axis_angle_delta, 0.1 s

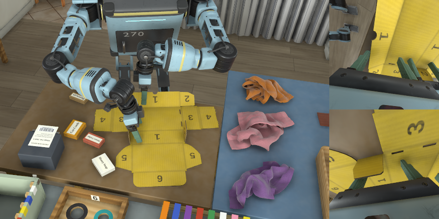R 577 -64 17, 2 26 -97, -100 7 0, 89. L 419 -32 55, 9 -7 -99, 99 -5 10, 78. Camera 1501 -100 1033, -71 10 -70, 12 99 2

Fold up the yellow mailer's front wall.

right position: -0.3 0.1 -0.9; rotation: -0.16 0.99 -0.05 0.5; gripper: 9.0
left position: 2.0 -0.1 2.0; rotation: -0.24 -0.96 0.12 8.9; gripper: 7.6
